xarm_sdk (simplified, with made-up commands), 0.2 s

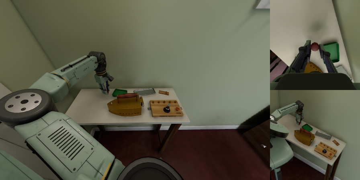R 623 413 77, 0 0 -100, 100 -9 0, 26. Base. Camera 234 31 521, 70 28 -66, 37 -93 0
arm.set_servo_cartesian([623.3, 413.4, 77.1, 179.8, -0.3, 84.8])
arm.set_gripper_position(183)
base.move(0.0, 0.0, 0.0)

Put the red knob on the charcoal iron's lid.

arm.set_servo_cartesian([604.0, 392.0, 98.3, 180.1, 0.4, 100.8])
arm.set_gripper_position(153)
base.move(0.1, 0.1, 0.0)
